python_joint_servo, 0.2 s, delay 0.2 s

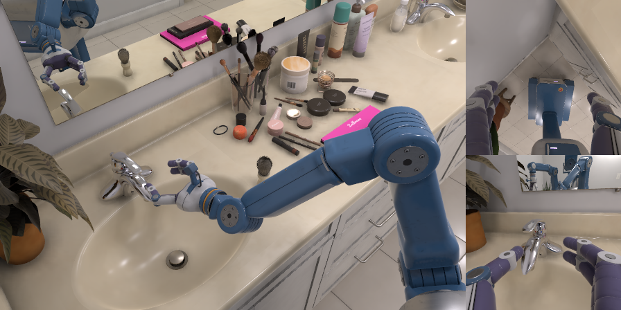R joints 163 9 114 50 46 47, 656 -389 941, 80 -56 -21, -57 -82 1, 58, tips 0 -38 145, 12 37 146, -12 37 146. L joints 162 -15 71 14 -89 95, 533 108 964, 0 0 -100, 0 -100 0, 126, tips 0 75 145, 12 -74 147, -12 -74 147. Torso joints 428. Camera 441 197 1617, 6 -70 -71, -100 -7 -1
right.servo_j([2.847, 0.150, 1.998, 0.878, 0.796, 0.828])
right.gripper.move(0.058)
right.move_thumb(0.000, -0.038, 0.145)
right.move_index(0.012, 0.037, 0.146)
right.move_middle(-0.012, 0.037, 0.146)
left.servo_j([2.829, -0.260, 1.242, 0.247, -1.559, 1.658])
left.gripper.move(0.126)
left.move_thumb(0.000, 0.075, 0.145)
left.move_index(0.012, -0.074, 0.147)
left.move_middle(-0.012, -0.074, 0.147)
torso.move(0.428)

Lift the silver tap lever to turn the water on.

right.servo_j([2.745, 0.269, 1.864, 0.756, 0.818, 0.808])
